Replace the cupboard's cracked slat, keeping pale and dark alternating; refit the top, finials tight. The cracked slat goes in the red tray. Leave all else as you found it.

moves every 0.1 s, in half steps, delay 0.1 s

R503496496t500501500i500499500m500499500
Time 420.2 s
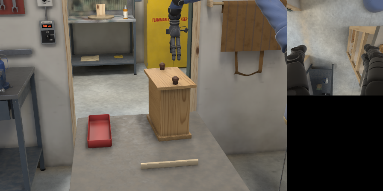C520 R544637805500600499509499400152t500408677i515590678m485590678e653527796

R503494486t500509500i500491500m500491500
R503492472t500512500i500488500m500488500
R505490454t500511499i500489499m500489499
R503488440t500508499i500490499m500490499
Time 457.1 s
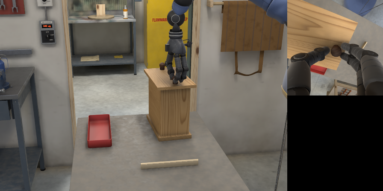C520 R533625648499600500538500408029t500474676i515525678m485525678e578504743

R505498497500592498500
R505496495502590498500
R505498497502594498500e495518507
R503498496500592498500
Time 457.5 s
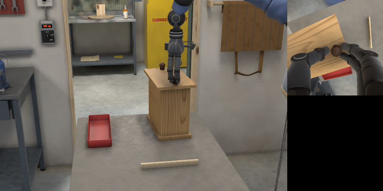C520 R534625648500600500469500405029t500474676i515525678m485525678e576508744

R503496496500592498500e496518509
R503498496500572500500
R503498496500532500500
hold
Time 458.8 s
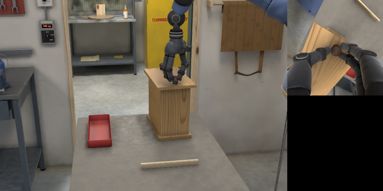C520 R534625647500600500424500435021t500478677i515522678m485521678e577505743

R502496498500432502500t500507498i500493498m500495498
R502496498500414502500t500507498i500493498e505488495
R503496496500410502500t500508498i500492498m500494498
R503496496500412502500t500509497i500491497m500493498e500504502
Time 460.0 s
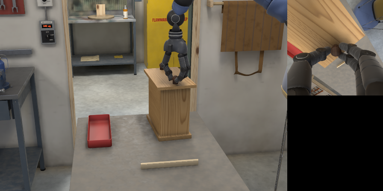C520 R533625647499600500587500450019t500478677i515520678m485520678e580498740

R505496497500404500500e504484489
R505496497500404500500
R505496497500404502500e506484491
R506496499500404502500
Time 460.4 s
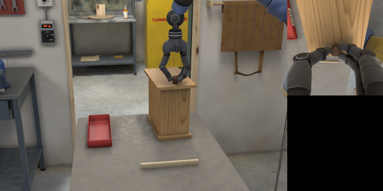C520 R533625647500600500598500522019t500478677i515519678m485519678e581493737

R506496499500406502500e506484489
R504496499500406502500
R504496499500404502500t500511496i500496499m500496498e506482489
R504496499500402502500
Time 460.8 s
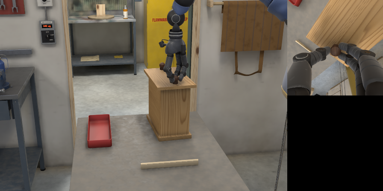C520 R533625647500600500558500581019t500477677i515519678m485519678e582489734

R504496499500402502500e507482487
R504496499500402502500
R504496499500404502500e508484487
R504496499500404500500
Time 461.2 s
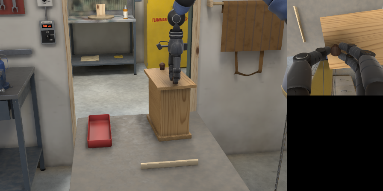C520 R534625647499600500487500599019t500477677i515519678m485519677e584484730

R504496499500404500500e507482485
R504496499498406502500
R504496501500408502500e508482487
R502496500500440502500i500493497
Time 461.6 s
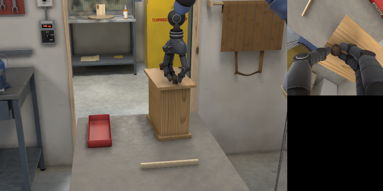C520 R534625647500600500424500565019t500479676i515521679m485520677e586480727

R502496498500478500500
Rt500508497i500494498m500496499
Rt500507497
Rt500506498i500495499m500497499
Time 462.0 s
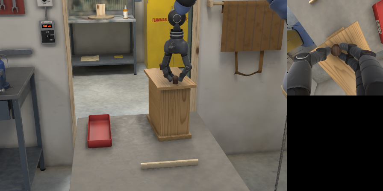C520 R534625647500600500409500542019t500479676i515521678m485520677e587478725

R502496498500504500500t500503499i500498499m500499499e494510509
R502496498500506500500t500499500i500501500m500501500e491520517
R502498498500514500500t500498500i500502500m500502500e485532526
R500498498500526500500t500497500i500503500m500503500
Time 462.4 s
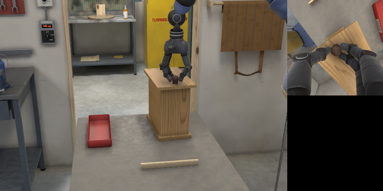C520 R534625647500600500411500545022t500477677i515522679m485521677e586479727

R501498496500552500500
R503498494502580498500t500498500
R501496494502594498500
R501498496500596498500i500501500m500501500e491526517
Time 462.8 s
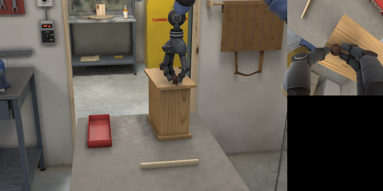C520 R534625647500600500441500581027t500474677i515524679m485523677e584484731

R500498498500596498500
R500498498500596498500
R500498498500598498500m500501501e489524514
R502498498502598498500
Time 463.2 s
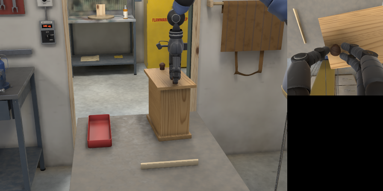C520 R534625647500600499511501599028t500474677i515525679m485524678e582490735

R503496496502594498500
R503498496500594498500e493524515
R500500500502596500500
R500498500502598500500
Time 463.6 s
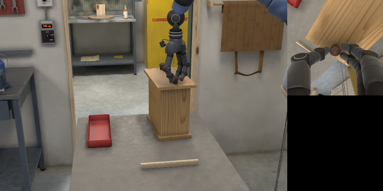C520 R533625647500600500576500566029t500474677i515525679m485525678e581494737

R502498498500596498500e493522513
R502498498500594498500
R502498498500594498500
R504498499500598498500e494522511
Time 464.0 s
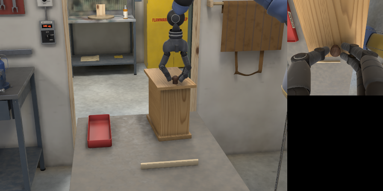C520 R533625647499600500600501498029t500474677i515525679m485525678e579498740

R504498499502598498500
R502496498502596498500
R502498498500594498500e498514510
R504498501500590498500e504500503
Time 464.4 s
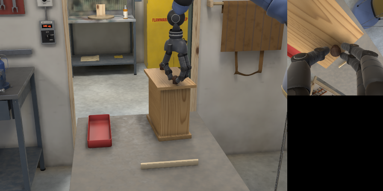C520 R533624647499600500578500437029t500474677i515525679m485525678e578503742

R504498499502590498500
R505498497502590498500e495516507
R502498498500590498500
R503498496500592500500e496518511
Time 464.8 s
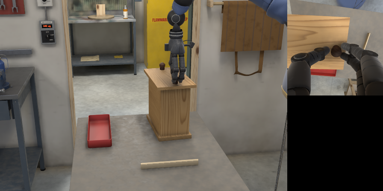C520 R534625648500600500519500402029t500474677i515525679m485525678e578504742

R505498497500592500500
R505496497500590498500e496518509
R505498497500590498500
R503498496502582498500
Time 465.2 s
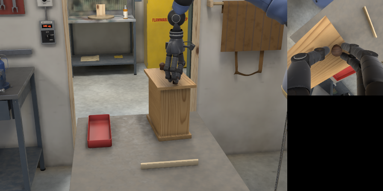C520 R534625648500600500451499413029t500474677i515525679m485525678e577507744

R503498496502550498500e495510503
R503498496500516500500
hold
hold
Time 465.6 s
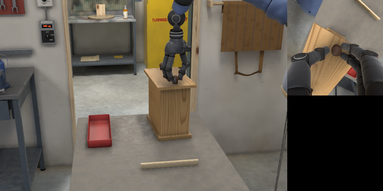C520 R534625648500600500421500438029t500474677i515525679m485525678e576509745

Rt500505500i500494500m500494500
R502498498500498500500
R502498498500496500500t500505500i500498500m500494500
R502498498500494500500t500505500i500500499m500500499
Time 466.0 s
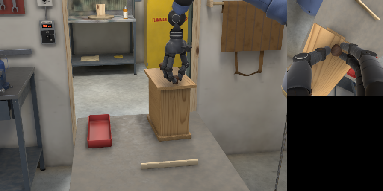C520 R534625648500600500422499438022t500478677i515523679m485522679e576509745

R502498498500486500500t500502499i500495498m500497498
R502498498500472500500t500505498i500492498m500494498
R502496498500446502500t500508496i500489497m500490497e505490497
R502496498500422502500t500509496i500489497
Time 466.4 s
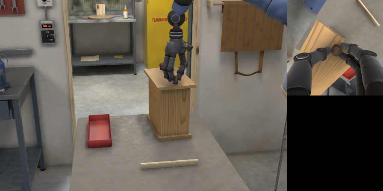C520 R534625648500600499434500425020t500479676i515522679m485521678e576509745

R502496498500410502500
R502496498500406502500e505486495
R503496496500408502500
R503496496500408502500e504484491
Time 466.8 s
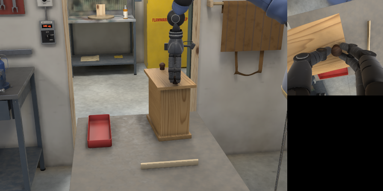C520 R533625648500600499495499400019t500480676i515522678m485521678e578505744

R503496496500404502500
R503494496500404502500
R503494496500404502500e504484491
R503496496500404502500
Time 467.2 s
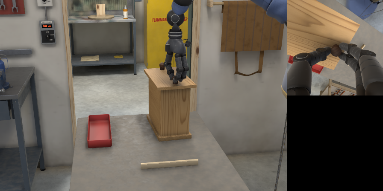C520 R533625648500600499562500422019t500479676i515520678m485520678e578502742

R505494497500402502500
R505496497500402502500e506482491
R505496497500402502500i500493498m500493498
R505494497500402502500e506482489
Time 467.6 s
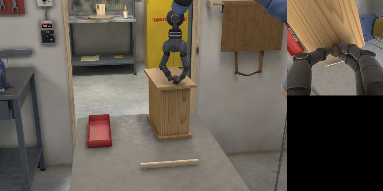C520 R533625647500600500599500485019t500478676i515520678m485519678e580497739

R503496496500404502500
R505496497500404502500e506482489
R505494497500404502500
R505494497500402502500
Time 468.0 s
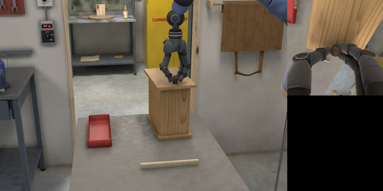C520 R533625647500600500584500555019t500477676i515519678m485519678e581493736

R505496497500402502500e506482489
R505494497500402502500
R505494497500404502500e510480490
R505494497498404502500
